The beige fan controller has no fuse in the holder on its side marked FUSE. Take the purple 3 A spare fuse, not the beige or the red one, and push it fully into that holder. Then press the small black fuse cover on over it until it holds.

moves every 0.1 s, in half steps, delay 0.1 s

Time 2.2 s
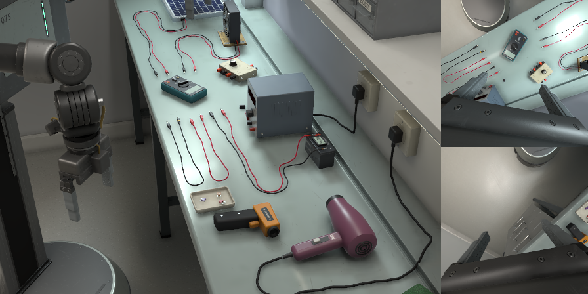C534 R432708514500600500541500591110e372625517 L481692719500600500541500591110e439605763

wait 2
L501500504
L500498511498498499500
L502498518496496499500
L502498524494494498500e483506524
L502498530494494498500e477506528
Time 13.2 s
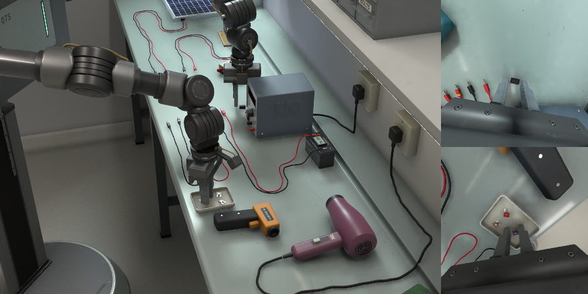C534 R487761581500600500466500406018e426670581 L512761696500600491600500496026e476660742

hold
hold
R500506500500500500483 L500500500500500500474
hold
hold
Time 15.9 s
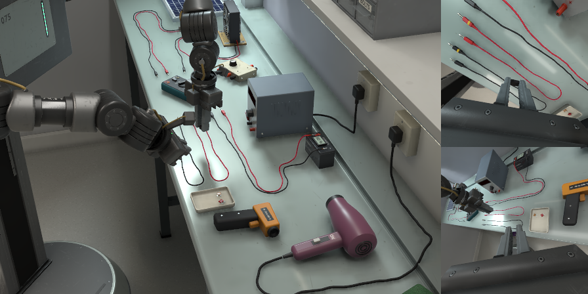C534 R475717576539562568557542429010e388656517 L482748641494600496559501419018e479650701

R475444487526476446500 L481508376497542501500e466512375
R475444487527480444500 L481510387498540499500e459512383
R473444486527480444500 L483514400498536499500
R473444486525482443500 L490532433498524499500
R475446487524482445500 L496550464500512500500
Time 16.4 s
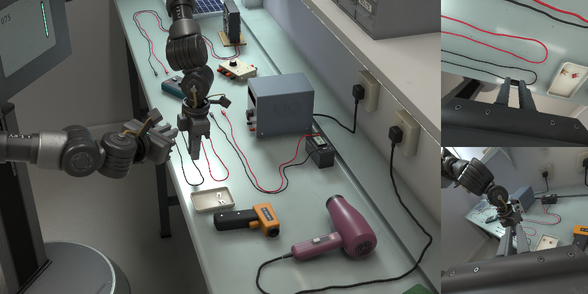C534 R468702573545524586585520450010e372668507 L477751612491600498527500404018e469652670

R479458493520486456500 L499552491
R487472495515490471500 L502540501
R494486498507496486500 L501528503498500499500
L498518499
L500508500
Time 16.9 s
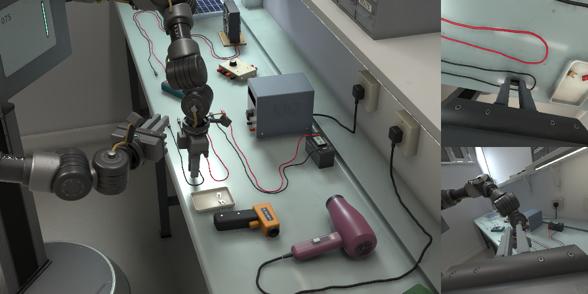C534 R465694570541500591591500459010e367677506 L477762609491600498524500403018e467661663

L500502500500500500510
R499500502
hold
hold
R500500500
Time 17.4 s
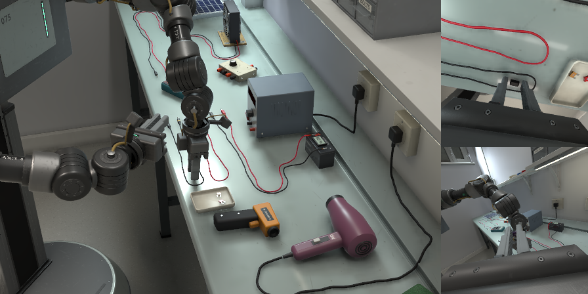C534 R464694571541500591591500459010e367677506 L477762609491600498524500403028e466662663

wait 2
L499488502500500500515
L499474502500500500540
L501450504500498500540
L502434513500494500540
L503432550503480499540
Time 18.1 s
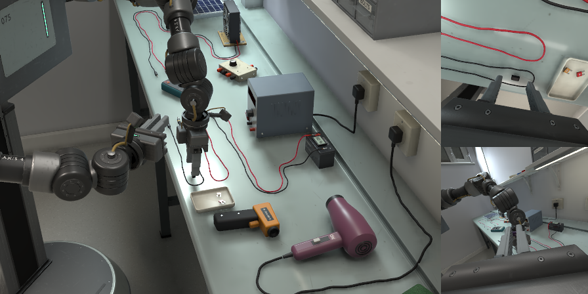C534 R464694570541500591591500459010e367677506 L477755610491600498525500403058e467658664

L506444591504466499535e538452594
L508460620504456499500e542460619
L510470631503450499500e537470628
L508476632504450499500
R500500500 L507476634504448499500
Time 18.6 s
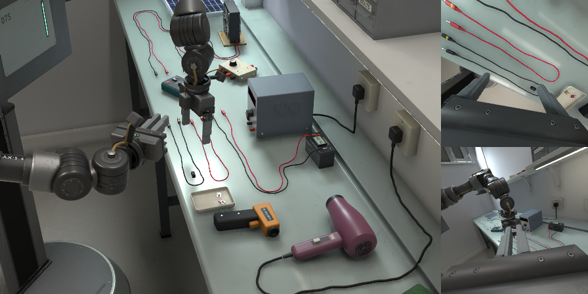C534 R465694571541500591591500459010e367677506 L479743635494600498556502417100e476647688

R502500507 L507476630504450499500
R507500517 L508476631504450499500
R514498537 L512478632504450501500e490484628
R523498553 L516478633504448501500
R530500570 L524484630504448499500
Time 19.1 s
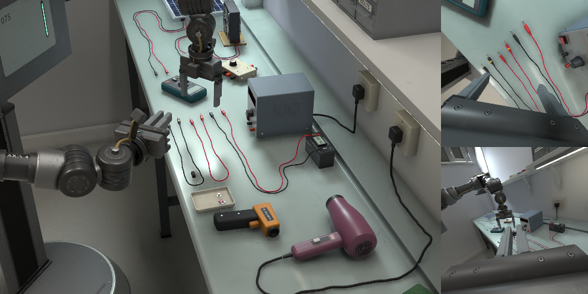C534 R467694576541500591591500459010e369677507 L482737669495600498586503450100e478643722

R534500578 L531490628504450499500
R533500573 L540494627503450499500e465504604
R527500561 L545498624503450499500
R519500543 L547498623503450497500
R510500525 L545498622503450497500
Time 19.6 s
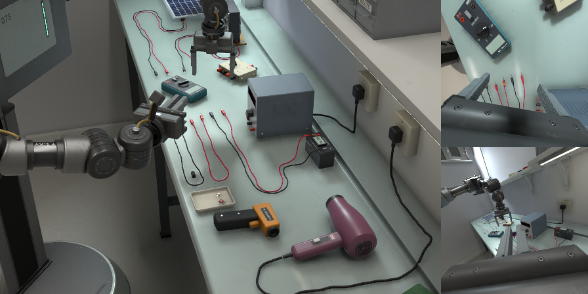C534 R474694593541500591591500459010e381679513 L491735702497600498600503493100e469644752

R505500510 L547498623503450497500
L547498623503450499500e465510556
L549498624503450499500
R498500499 L548500621503450497500
L545514616503452497500
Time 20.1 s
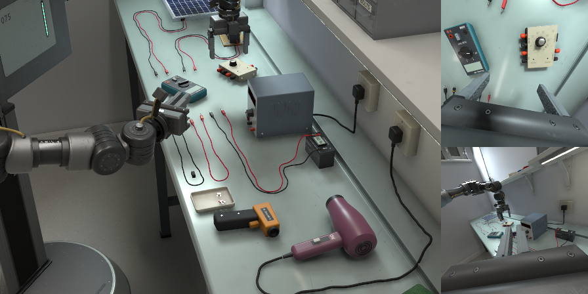C534 R476694595541500591591500459010e383679515 L504734733499600499593502537100e460648769

L541530604503458499500
L527552567503474499500
L513566528501488498500
L505560504e509520493
L501538498501500498500
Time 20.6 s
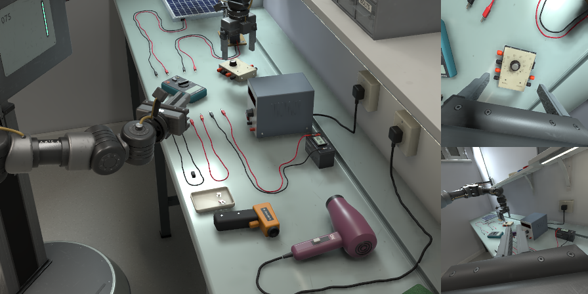C534 R475694595541500591591500459010e383679515 L511747752499600500580501560100e458655773

L499516497
hold
hold
hold
hold
hold
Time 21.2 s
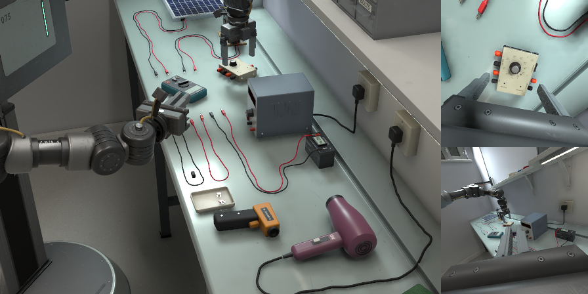C534 R475694595541500591591500459010e383679515 L510749752500600500580500560100e458656773

hold
L503510499500500500491
L503522497500500500486
L503528497
L503528497e506520494
L503524499e503526497
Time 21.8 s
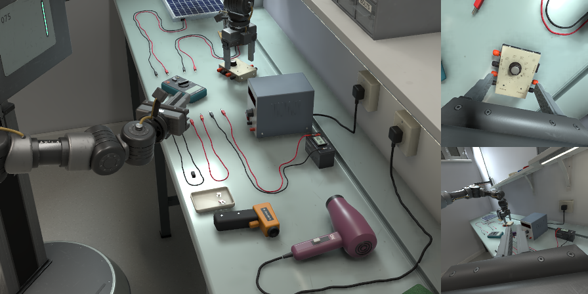C534 R475694595541500591591500459010e383679515 L511753751500600500580500560086e459657771

Re504496501 L500518500
L499510502
hold
hold
L499498497500500500460
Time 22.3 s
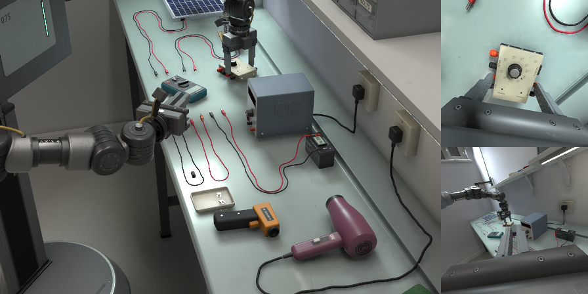C534 R475694595541500591591500459010e383678515 L511757751500600500580500560086e460661771

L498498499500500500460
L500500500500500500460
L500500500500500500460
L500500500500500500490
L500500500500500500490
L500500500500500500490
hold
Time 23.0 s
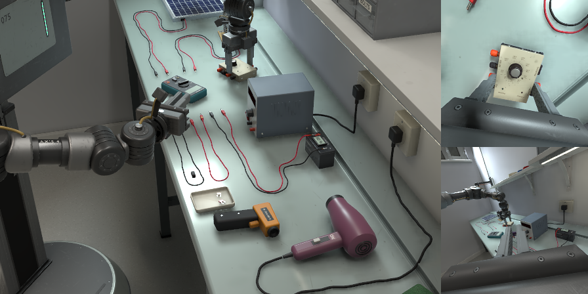C534 R475694595541500591591500459010e383678515 L511757751500600500580500560075e460661771

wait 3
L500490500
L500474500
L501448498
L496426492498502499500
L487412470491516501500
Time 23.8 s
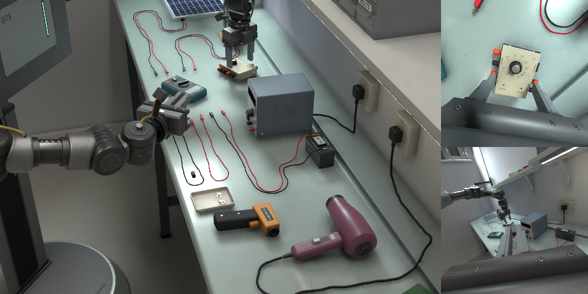C534 R475694595541500591591500459010e383678515 L511748751501600499580500559076e458657773

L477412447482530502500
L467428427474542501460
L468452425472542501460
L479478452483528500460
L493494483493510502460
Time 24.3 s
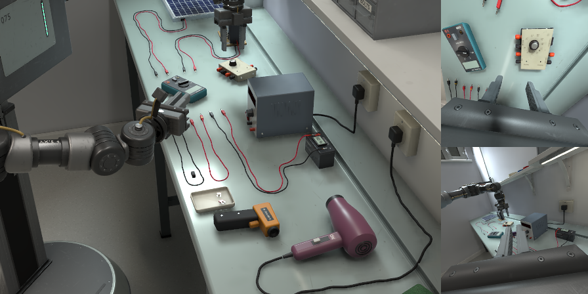C534 R475694595541500591591500459010e383678515 L505732736498598483594508534043e454653777

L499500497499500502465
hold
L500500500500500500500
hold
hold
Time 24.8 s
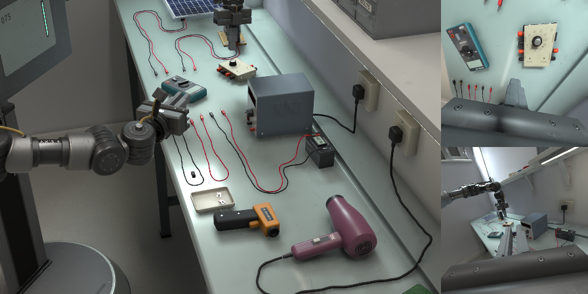C534 R475694595541500591591500459010e383678515 L505732735497598482594509533000e454653777

L502504507502498501540
L505512515504494499540
L511522529509488499540
L515530541513482500540
L518538551515478501540
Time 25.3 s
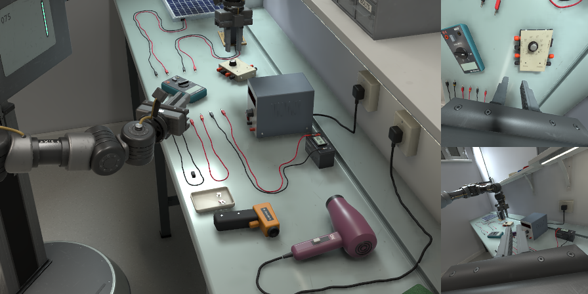C534 R475694595541500591591500459010e383678515 L506735740498599486592507538034e455654777

L520544552515478499540
L516548544515478499540
L511550534515480499530
L508540520511484500500
L505526510507490498500
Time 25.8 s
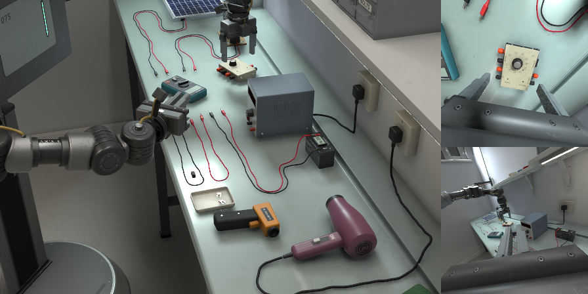C534 R475694595541500591591500459010e383678515 L510747751499600498583502556100e458658774

hold
L499502502
hold
hold
L500500500
hold
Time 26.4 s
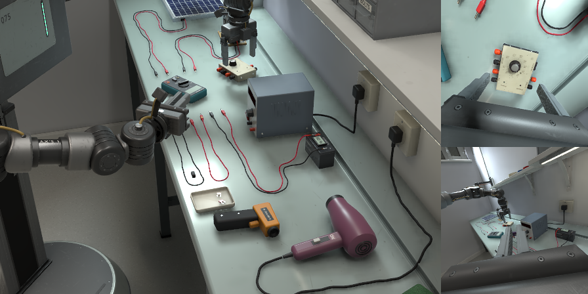C534 R475694595541500591591500459010e383678515 L511749751500600500582500558100e458659773

hold
L500510500500500500492
L500520500500500500487
L500528500
L500528500
L498524499
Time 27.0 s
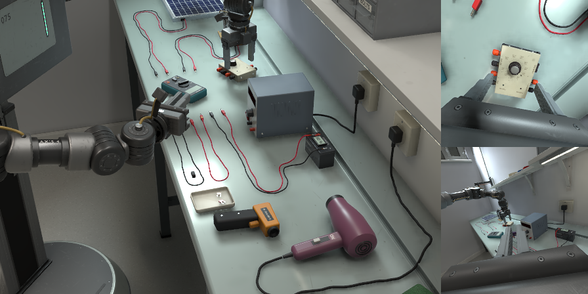C534 R475694595541500591591500459010e383678515 L511754751500600500582500558087e459660772

L498518499
L498510499
hold
L500500500
L500500500500500500460
L500500500500500500460
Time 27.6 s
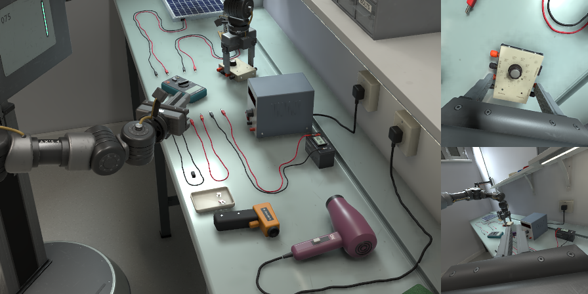C534 R475694595541500591591500459010e383678515 L511757751500600500581500558087e459662772

L500500500500500500460
L500498500500500500460
L500498500500500500490
L500498500500500500490
L500498500500500500490
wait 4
L498498499
hold
L498496499
hold
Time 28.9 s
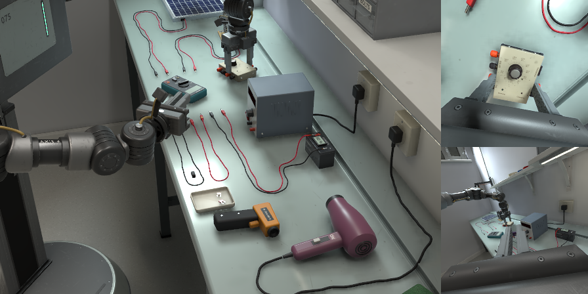C534 R475694595541500591591500459010e383678515 L511757751500600500582500558075e459662772

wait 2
L500486500
L500472500e497484501
L498450499e494472506
L497430497498502499500
L493420485494508500500
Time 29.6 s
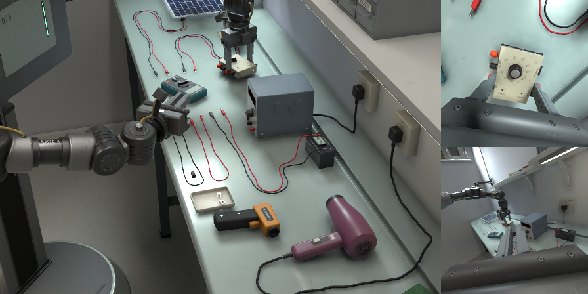C534 R476694595541500591591500459010e383678515 L511752752500600500582500558075e459659773

L486424467489518500500
L477432441480532501500
L467442420472544501500
L460450409468550499500
L458452404466552501500
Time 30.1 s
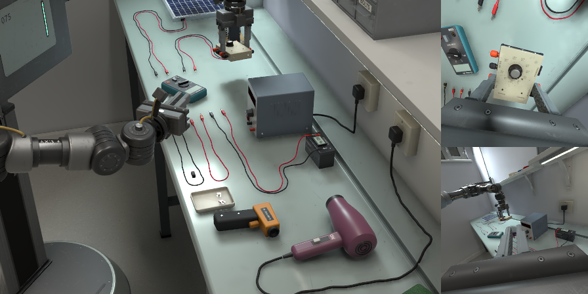C534 R475694595541500591591500459010e383678515 L505733738498599484594507535075e454654778

L458454404466554501500e497488501
L460454403467554499500
L461458401465552496500
L462464397462550495500
L465472396460550492500
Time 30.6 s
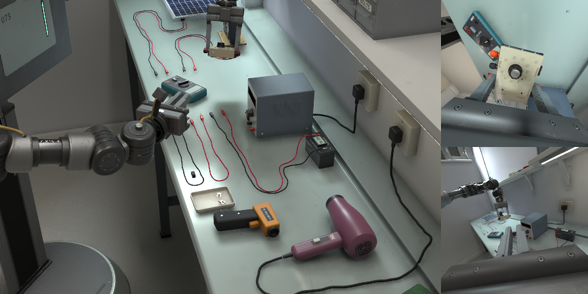C534 R475694595541500591591500459010e383678515 L495722714486590459599509486075e454653777

L469478396460548488500
L475484393459546483500e515506482
L476488389457544483500
L477490388454542479500
L478492390453538477500
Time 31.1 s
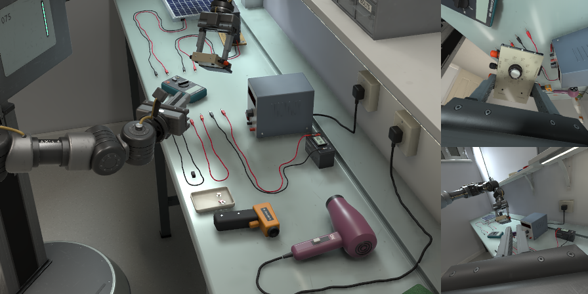C534 R475694595541500591591500459010e383678515 L489718689476576440586488451075e457654774

L477492392454536475500
L477492392454534475500
L478492390453530472500
L478492390451528470500e529538460
L480490391449526469500e530536451
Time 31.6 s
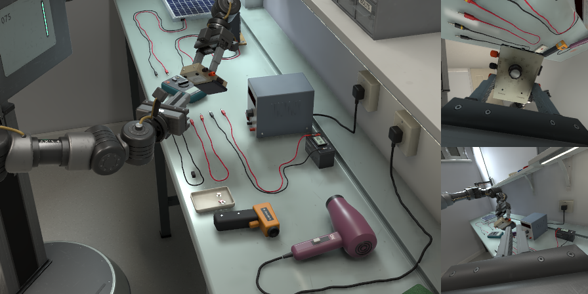C534 R475694595541500591591500459010e383678515 L482716659468552421559445440075e465664764

L479490393448522467500
L479492393448518467500
L479492393449516465500
L481490393449514465500
L480490395449512465500
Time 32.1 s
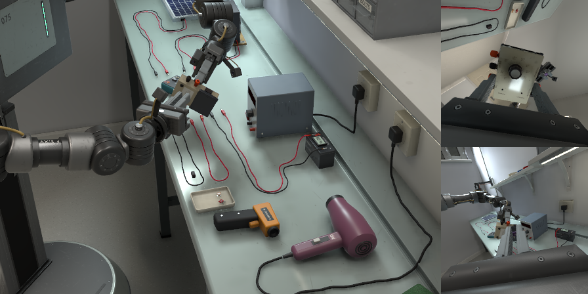C534 R475694595541500591591500459010e383678515 L477714632463525410527411464075e473676748

L480490402450508467500
L482492415458506470500e512550426
L486494438468504478500e508532443
L491496461478502486500
L496500482
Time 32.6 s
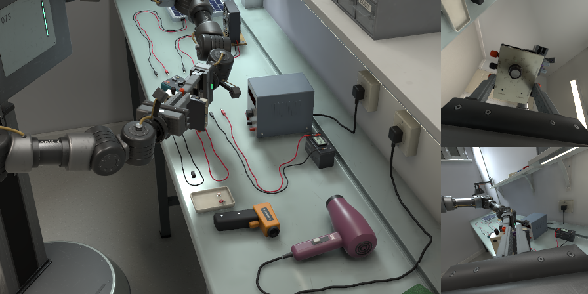C534 R475694595541500591591500459010e383678515 L473712611460502408502400497075e475687732

L498498495496500499500
hold
hold
L500498500
hold
L500498500498500499500
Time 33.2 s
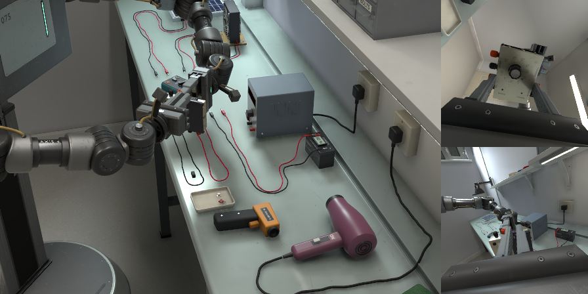C534 R475694595541500591591500459010e383678515 L472712610460500408500400500075e475688731

hold
hold
R502498507
R505498515
R512498526
R518496534
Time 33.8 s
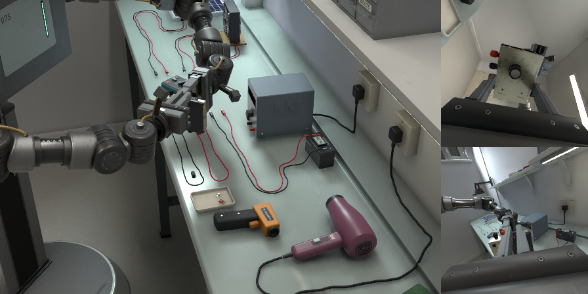C534 R476694597541500591591500459010e384678515 L472712610460500408500400500075e475688731

R520496539
R517498536
R509504522
R503508510
R499506502
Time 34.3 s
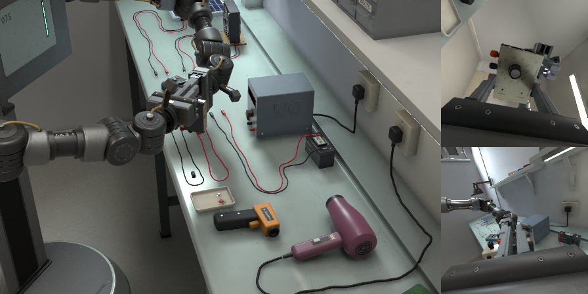C534 R480694605541500591591500459010e390679520 L473712610460500408500400500075e475688731

hold
hold
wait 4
R497502501
R497504501
R497506501
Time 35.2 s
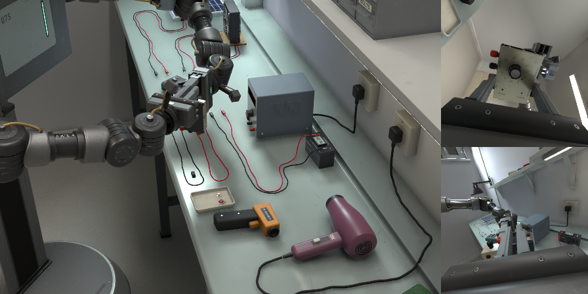C534 R480695605541500591591500459010e390680520 L472712610460500408500400500075e475688731

hold
R500502500
R500502500
hold
R497504501
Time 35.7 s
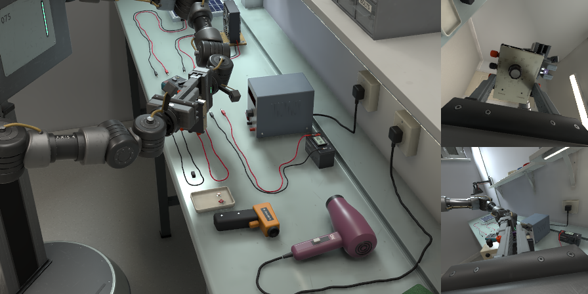C534 R480696605541500591591500459010e390680520 L472712610460500408500400500075e475688731

hold
R498504499
hold
R500502500
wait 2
R500506500
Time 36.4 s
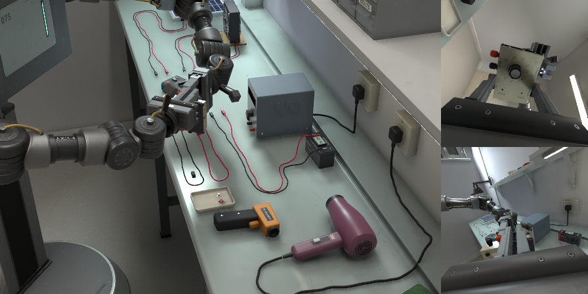C534 R480697605541500591591500459010e390681520 L472712610460500408500400500075e475688731

R498512499
R498516499
R500516500
R500514500
hold
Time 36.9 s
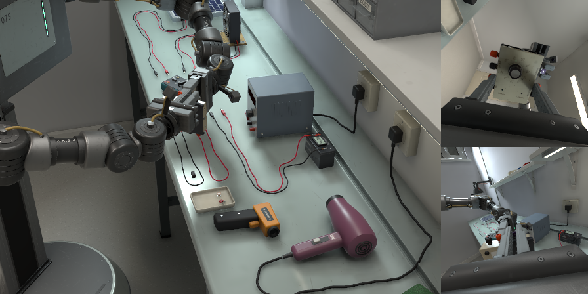C534 R480698605541499591591500459010e390682520 L472713610460501408500400498075e475688731

hold
hold
R498500499
R498496499
R499494502
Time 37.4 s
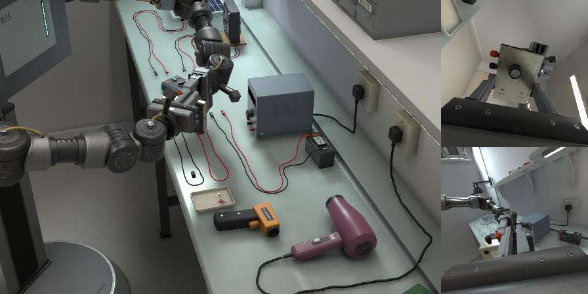C534 R480698605541499591591500459010e390682520 L472712610460501408500400499075e475688731

hold
R500500500
R500504500
hold
hold
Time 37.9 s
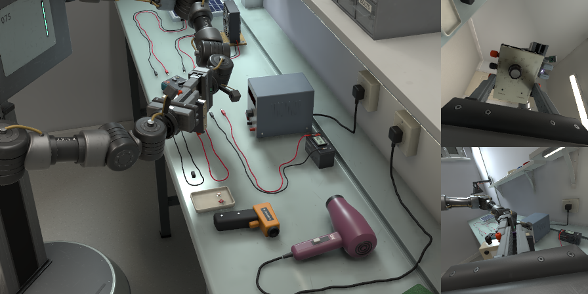C534 R480698605541500591591500459010e390682520 L473712610460500408500400500075e475688731

hold
R498500499500500500512
hold
hold
hold
hold
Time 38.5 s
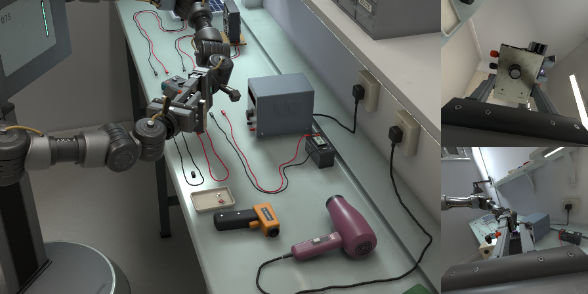C534 R480698605541500591591500459022e390682520 L472712610460500408500400500075e475688731

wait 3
R497498497500500500504
R494494487
R487492472497500501515
R477488451496502505500
R478504456487504519500 L501496504
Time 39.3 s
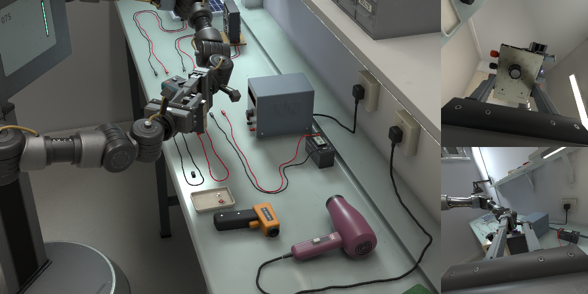C534 R478697599541502591591501459037e386679517 L473712610460500408500400500075e475688731

R486532480472508537500 L502494513
R497554508460512552500 L506492530
R503566522456516558500 L515492554
R505568527456518558500e554414539 L521488571
R503568527454520556500 L520486580
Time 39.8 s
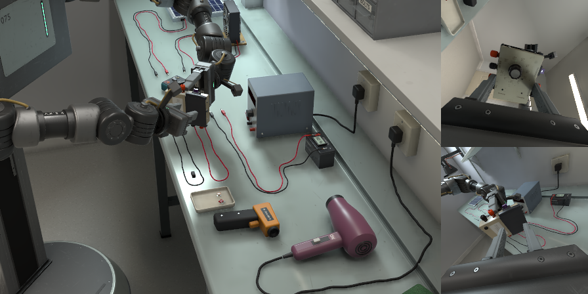C534 R476708599541542581582522447037e388666517 L475711617460500408500400500075e474687736

R503564522453522553500 L520486581
R501566522452524551500 L521486584
R501562520452528546500 L522486580
R501562520450532546500 L522488576
R500560519448534543500 L516490561
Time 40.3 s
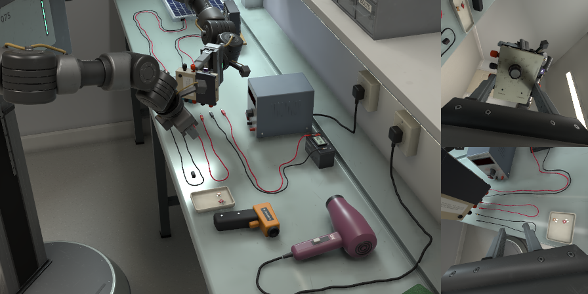C534 R477725604526584547556527421037e406649536 L480708638460500408500400500075e469682752

R500560519447534541500 L509490539
R498568516451532536500 L503494520
R496582516457530531500 L502496507
R496590511468522523500
R497586508485510512500
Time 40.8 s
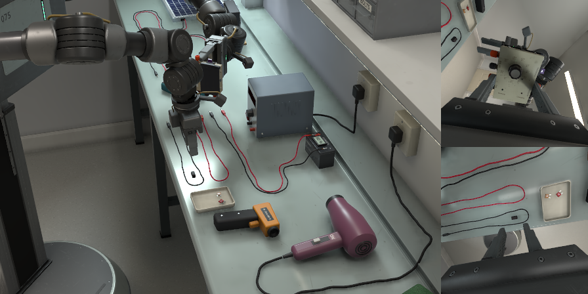C534 R477743609503600504525503403037e424648574 L483707646460500408500400500075e467680759

R497570501
R496548499500500500500
R498526499
hold
hold
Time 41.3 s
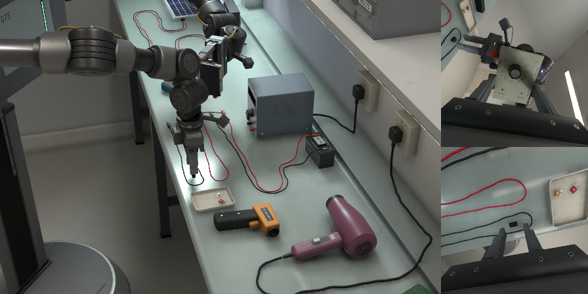C534 R477756609500600500522500402037e427660584 L482706646460500408500400500075e467680759

hold
hold
hold
hold
hold
R499506502500498500491
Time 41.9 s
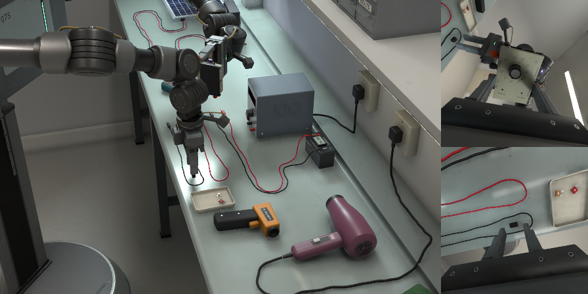C534 R477756609500600500522500402037e427660584 L483707646460500408500400500075e467680759

R499514502500498500489
R500518500
R500518500e502522501
R497518501e501526496 Le503494499
R498514499
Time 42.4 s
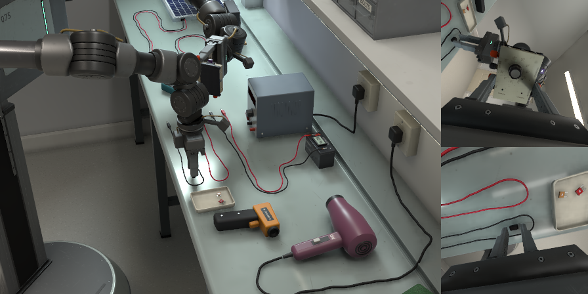C534 R477760609500600500523500403026e427663585 L483707646460500408500400500075e467681759

R501506498
hold
hold
R499500502501498498474
hold
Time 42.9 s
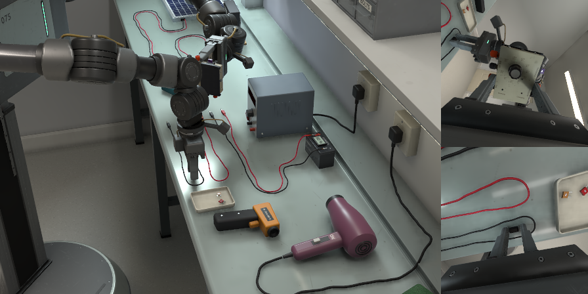C534 R477762609500600500523500403026e427665584 L483706646460500408500400500075e467680758

R498500499500500500500
hold
hold
hold
hold
hold
